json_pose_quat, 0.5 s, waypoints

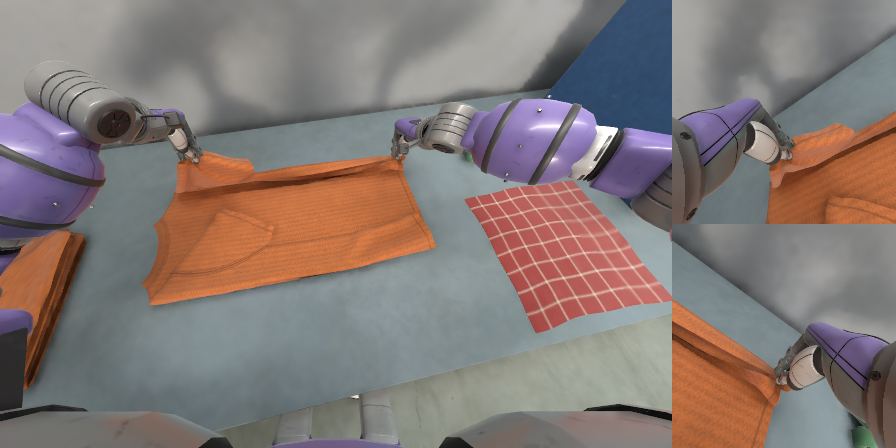R 602 -168 868, 13 2 -99, 97 20 14, 0, tips 13 39 125, 22 50 126, 4 49 126, -12 47 122. L 507 313 955, 2 0 -100, -98 -20 -2, 0, tips 14 -40 125, 22 -50 126, 3 -49 126, -12 -47 122. Base. Head 0 62. Camera 140 0 1322, 47 0 -88, 0 -100 0
{"right": {"position": [0.602, -0.168, 0.868], "rotation": [0.046, 0.631, 0.773, 0.050], "gripper": 0.000, "thumb": [0.013, 0.039, 0.125], "index": [0.022, 0.050, 0.126], "middle": [0.004, 0.049, 0.126], "ring": [-0.012, 0.047, 0.122]}, "left": {"position": [0.507, 0.313, 0.955], "rotation": [0.007, -0.776, 0.631, -0.008], "gripper": 0.000, "thumb": [0.014, -0.040, 0.125], "index": [0.022, -0.050, 0.126], "middle": [0.003, -0.049, 0.126], "ring": [-0.012, -0.047, 0.122]}, "base": [0.000, 0.000, 0.000], "head": [-0.001, 1.084]}

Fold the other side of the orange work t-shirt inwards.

{"right": {"position": [0.582, -0.173, 0.867], "rotation": [0.055, 0.631, 0.771, 0.063], "thumb": [0.022, 0.084, 0.098], "index": [0.018, 0.022, 0.110], "middle": [0.005, 0.035, 0.118]}, "left": {"position": [0.443, 0.299, 0.946], "rotation": [0.007, -0.776, 0.631, -0.009], "thumb": [0.022, -0.086, 0.097], "index": [0.018, -0.025, 0.112], "middle": [0.005, -0.033, 0.117]}, "base": [0.000, 0.000, 0.001], "head": [0.000, 1.082]}
